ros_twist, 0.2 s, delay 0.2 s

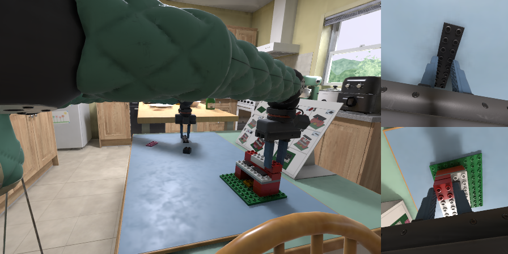R 940 150 105, 1 0 -100, -90 -43 0, 31. L 618 626 29, 0 0 -100, 97 25 0, 25. Camera 761 -355 309, -11 97 -22, 99 12 3

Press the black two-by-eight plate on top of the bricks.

right_twist: {linear: {x: 0.003, y: 0.000, z: -0.007}, angular: {x: 0.00, y: 0.00, z: 0.00}}
right_gripper: {position: 0.000}
left_twist: {linear: {x: -0.002, y: 0.002, z: 0.002}, angular: {x: 0.00, y: 0.00, z: 0.00}}
left_gripper: {position: 0.000}
